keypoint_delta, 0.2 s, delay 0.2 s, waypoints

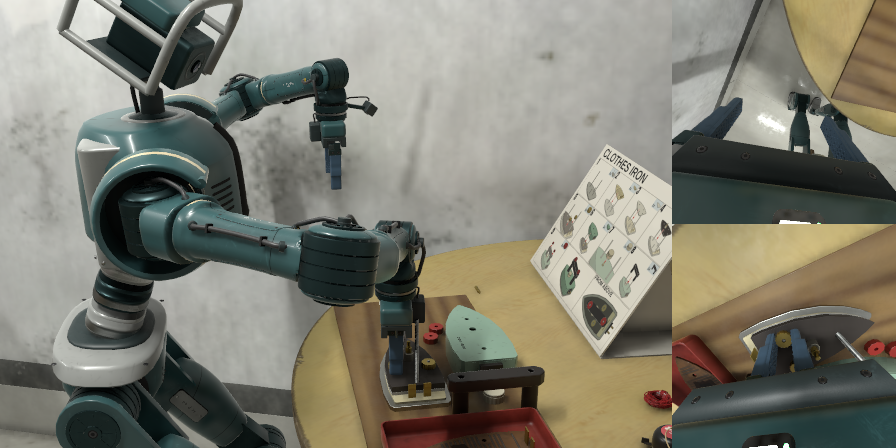R 73 635 1074, 0 100 0, 5 0 100, 20. L -22 459 1538, 0 100 1, 10 1 -99, 110. Base. Camera 1467, -1 35 94, 100 4 0

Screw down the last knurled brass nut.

R500500500486499528514499472 L500500501500500498500501498 B500500500
